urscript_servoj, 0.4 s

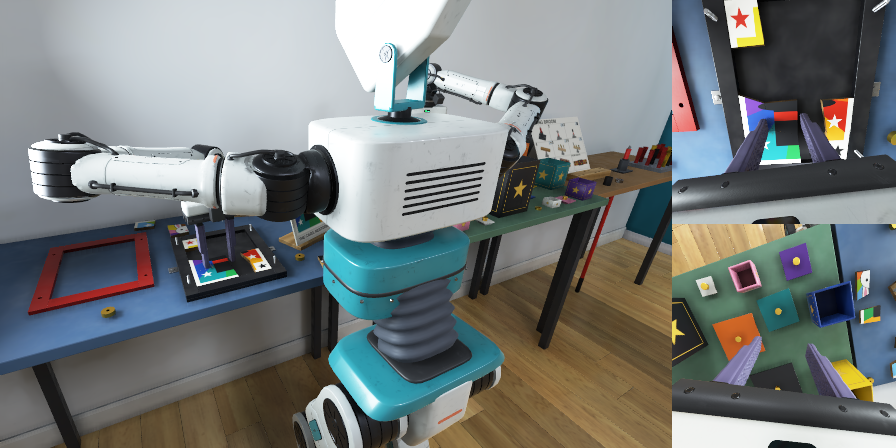R joints 124 64 -108 91 -75 103 -129, 450 -400 1029, 0 0 -100, 43 90 0, 74. L joints 103 68 -110 123 -90 80 59, 371 293 850, 0 0 -100, 10 -100 0, 54. Torso joints 314. Base. Camera -468 424 1323, 79 -44 -42, -48 -88 3
servoj([2.1575, 1.1205, -1.8791, 1.5873, -1.3139, 1.7903, -2.2431]) # right
rq_move(107) # right
servoj([1.7899, 1.1876, -1.9253, 2.1426, -1.5785, 1.3978, 1.0375]) # left
rq_move(147) # left
set_torso([0.314])
set_base([0.000, 0.000, 0.0000])

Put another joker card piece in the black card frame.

servoj([1.8492, 1.1650, -1.8631, 2.2185, -1.5006, 1.4744, 1.1306]) # left
set_base([0.000, 0.000, 0.0003])
